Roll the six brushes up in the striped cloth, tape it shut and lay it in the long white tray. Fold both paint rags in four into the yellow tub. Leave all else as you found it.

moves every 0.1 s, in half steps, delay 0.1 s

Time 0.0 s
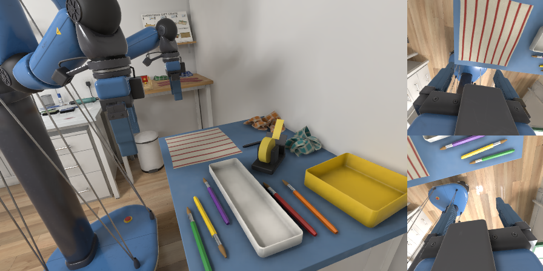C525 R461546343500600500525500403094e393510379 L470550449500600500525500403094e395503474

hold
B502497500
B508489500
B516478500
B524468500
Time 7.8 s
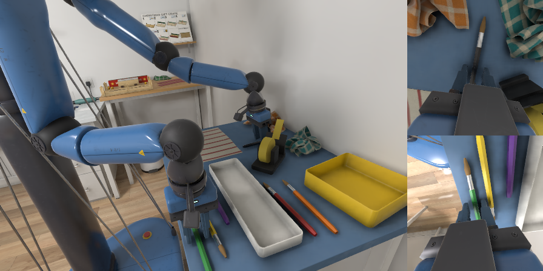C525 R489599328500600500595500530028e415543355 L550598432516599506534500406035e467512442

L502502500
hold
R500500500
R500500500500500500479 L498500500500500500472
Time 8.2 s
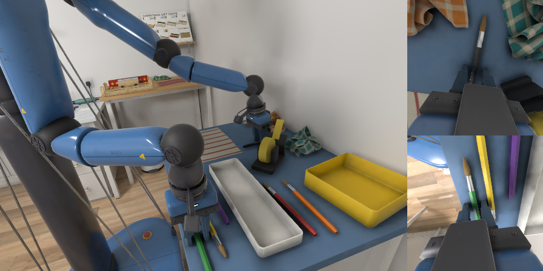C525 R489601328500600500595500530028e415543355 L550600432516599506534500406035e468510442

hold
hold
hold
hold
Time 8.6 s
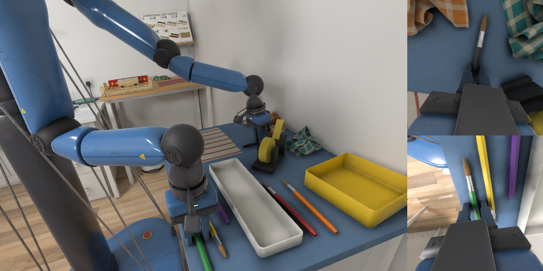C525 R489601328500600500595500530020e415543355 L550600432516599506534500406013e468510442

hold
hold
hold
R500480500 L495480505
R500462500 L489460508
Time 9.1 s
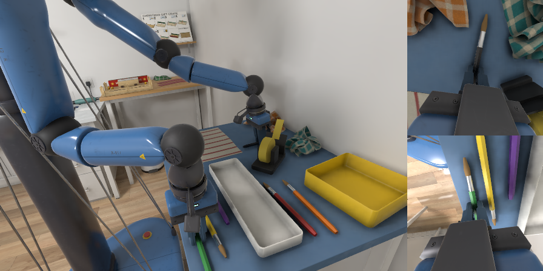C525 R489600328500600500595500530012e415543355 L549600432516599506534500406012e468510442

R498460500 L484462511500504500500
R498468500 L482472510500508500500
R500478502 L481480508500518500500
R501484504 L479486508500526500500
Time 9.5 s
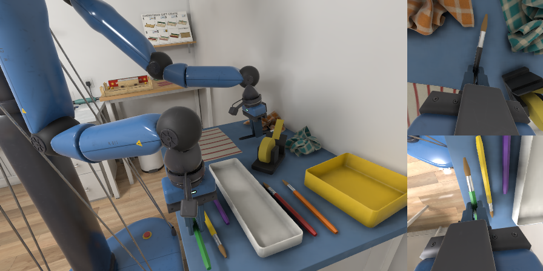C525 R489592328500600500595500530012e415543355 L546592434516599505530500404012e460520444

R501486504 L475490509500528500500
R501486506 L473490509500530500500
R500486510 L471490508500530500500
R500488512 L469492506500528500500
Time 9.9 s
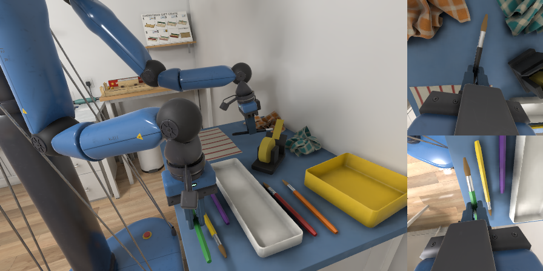C525 R490589329500600500595500530012e415543355 L541590436517598501507500400012e452526447

R500490512 L467494507500528500500
R500490512 L467494507500530500500
R501492514 L465494507500530500500
R501492514 L463494508500528500500
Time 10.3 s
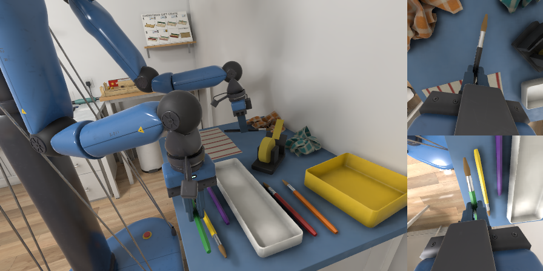C525 R490587332500600500595500530012e415543354 L533588437517598497484500401012e445531449

R501492516 L463496508500528502500
R501494516 L465498507500530502500
R501494516 L467498507500530500500
R501494516 L465498507500530500500
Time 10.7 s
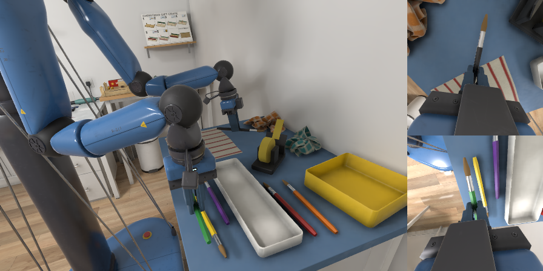C525 R490586335500600500595500530012e414543354 L525587439516599493462500407012e437535451

R499494516 L467500507500528500500
R499494516 L467500507500528500500
R502494518 L463502508500530500500
R500494522 L461504510500530500500
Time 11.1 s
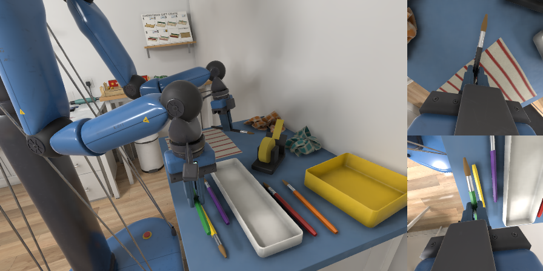C525 R490584339500600500595500530012e414543353 L517587441514598490442500418012e431538453

R501496524 L459506510500528500500
R501496524 L457508509500528500500
R501496524 L457510509500530500500
R499496527 L459510508500530502500
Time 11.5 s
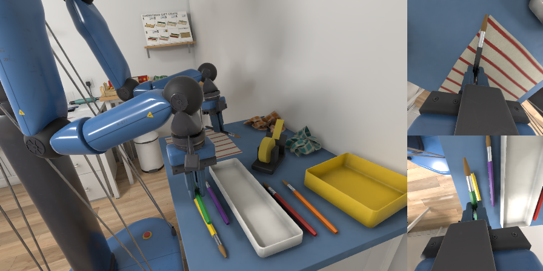C525 R490583344500600500595500530012e413543352 L508589443512598487425500433012e423541454

R500496529500502500500 L463512508500528502500
R502496528 L467514509500528500500
R502496528 L471514508500530500500
R499496527 L475512505500530500500
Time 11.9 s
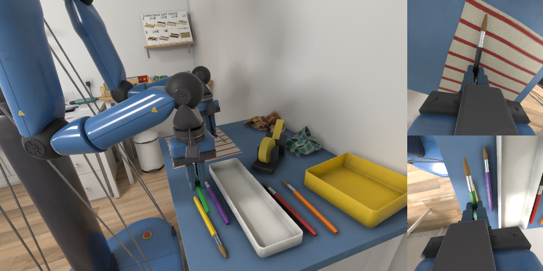C525 R491583351500600500596500529012e413543351 L500592445508598485412500452012e416542455

R499498525 L482512504500528500500
R501500524 L490516502500524500500
R501500524 L496518501500514500500
R500498522 L498518500
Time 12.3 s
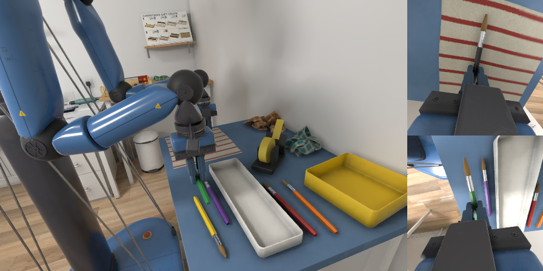C525 R491582356500600500596500529012e413543350 L496595445505598483404500470012e414542455

R500498520 L498520500
R500500520 L500520500
R498500513 L500512500
hold
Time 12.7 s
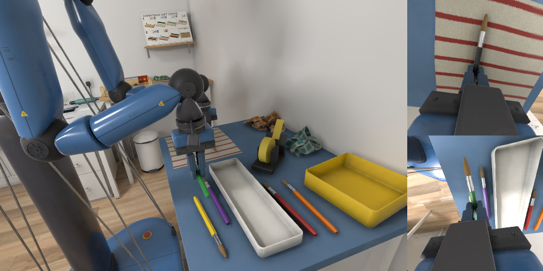C525 R490582361500600500596500529012e414543349 L496600445505598483404500471012e414543455

hold
R500500500
L500500500500500500510
hold
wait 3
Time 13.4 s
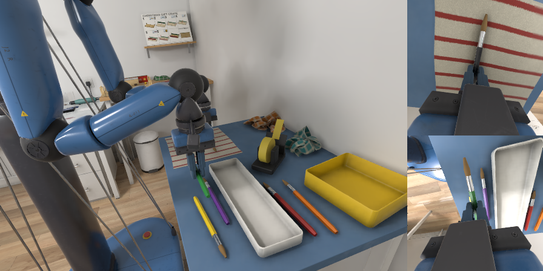C525 R490582361500600500596500529012e414543349 L496600445505598483404500471012e414543455

hold
hold
hold
R502498522 L498474502
R503500546 L498452509
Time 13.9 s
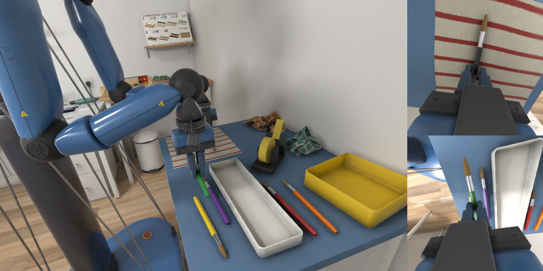C525 R490582362500600500596500529012e414543349 L496599445505598483404500471022e414543455

R504500560 L497458515
R503500567 L494472520500500500503
R505502573 L487480525
R504504579 L482484534500500500504
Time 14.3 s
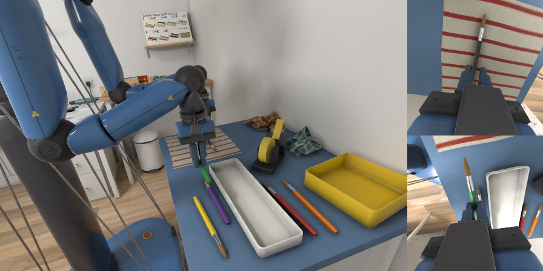C525 R491583375500600500596500529012e418543348 L495590449505598483404500471022e413543456

R503506583 L478488541
R503506587 L473490546
R504508589 L468490551
R504510591 L466490554500500502503
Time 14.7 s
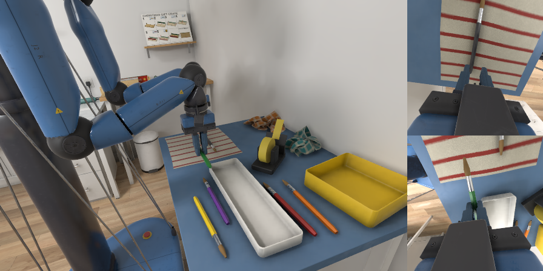C525 R492584394500600500596500529012e426544351 L490588458505598483404500471026e409543457

R502510589 L464492554
R502512589 L462492555
R500514588 L458492555
R498516588 L454492554
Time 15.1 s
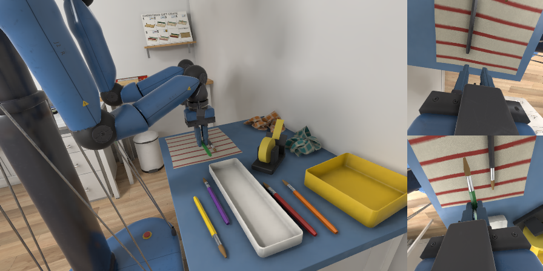C525 R493587414500600500596501529012e435543359 L481586471505598483404499471029e405544457

R496522593 L444492556
R495526595 L434492556
R496528578 L437492550
R497528554 L447494541
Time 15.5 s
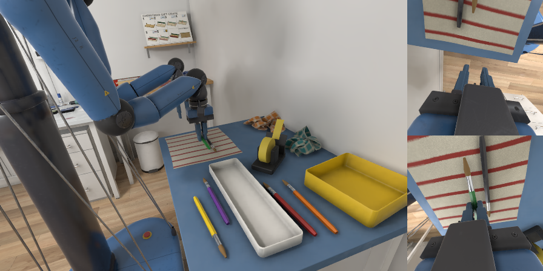C525 R491592435500600500596501529012e442540371 L468584483505598483404500471029e398544455

R499526525 L463498530
R501524506 L475498519
R500522500 L484500511
R500518498 L489500508
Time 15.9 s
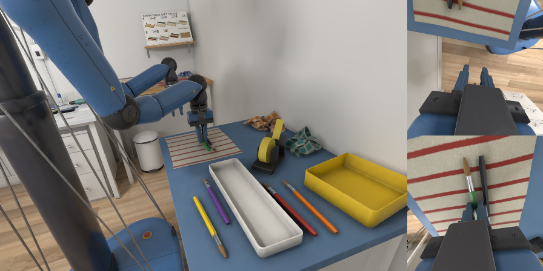C525 R491598440499600500596500529012e444539375 L461583489505598483404500471029e395544453

R500510498 L495500505
hold
hold
hold
hold
